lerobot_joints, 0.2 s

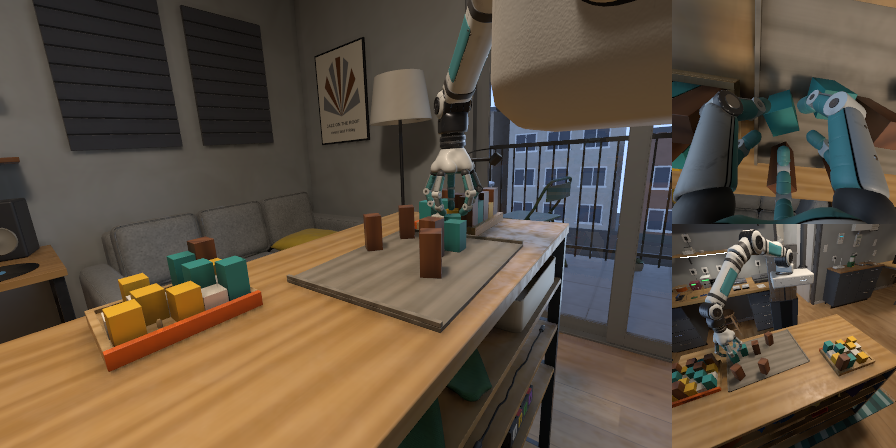R joints 37 65 61 0 54 -93, 610 -413 98, 0 0 -100, 56 83 0, 61, tips 0 -38 147, 37 -12 146, 22 32 147, -23 31 146, -37 -12 147. Torso joints 830. Base. Camera 122 285 257, 81 -55 -22, -58 -81 -8
{"j1.pos": 37.1, "j2.pos": 64.8, "j3.pos": 61.5, "j4.pos": 0.3, "j5.pos": 53.5, "j6.pos": -93.1, "grip.pos": 39, "thumb_x.pos": 0.0, "thumb_y.pos": -38.5, "thumb_z.pos": 146.7, "index_x.pos": 37.0, "index_y.pos": -11.9, "index_z.pos": 146.4, "middle_x.pos": 22.4, "middle_y.pos": 31.6, "middle_z.pos": 146.7, "ring_x.pos": -23.3, "ring_y.pos": 31.1, "ring_z.pos": 146.2, "little_x.pos": -37.0, "little_y.pos": -11.8, "little_z.pos": 146.6, "t1.pos": 830.5, "forward.pos": 0.0, "left.pos": 0.0, "turn_left.pos": 0.0}

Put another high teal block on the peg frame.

{"j1.pos": 37.0, "j2.pos": 65.8, "j3.pos": 60.9, "j4.pos": 0.3, "j5.pos": 53.1, "j6.pos": -93.0, "grip.pos": 37, "thumb_x.pos": 0.0, "thumb_y.pos": -34.5, "thumb_z.pos": 146.7, "index_x.pos": 34.0, "index_y.pos": -11.0, "index_z.pos": 146.4, "middle_x.pos": 20.4, "middle_y.pos": 28.6, "middle_z.pos": 146.7, "ring_x.pos": -21.3, "ring_y.pos": 29.1, "ring_z.pos": 146.2, "little_x.pos": -34.0, "little_y.pos": -10.8, "little_z.pos": 146.6, "t1.pos": 830.4, "forward.pos": 0.1, "left.pos": 0.0, "turn_left.pos": 0.0}
